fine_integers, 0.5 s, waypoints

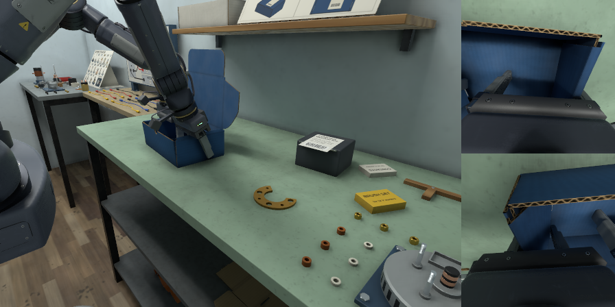R 551 -103 28, 39 -3 -92, 9 100 0, 50. L 551 74 15, 0 0 -100, 10 100 0, 109. Base. Camera 120 -695 315, 62 68 -38, 74 -67 0
55130,-10314,2787,1247,27391,-242,5032,55150,7362,1482,1517,31373,26,10923,0,0,0

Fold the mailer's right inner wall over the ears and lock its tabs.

55039,-11559,2487,1334,27386,-258,1188,55057,7364,601,1443,31398,542,11000,3,10,0
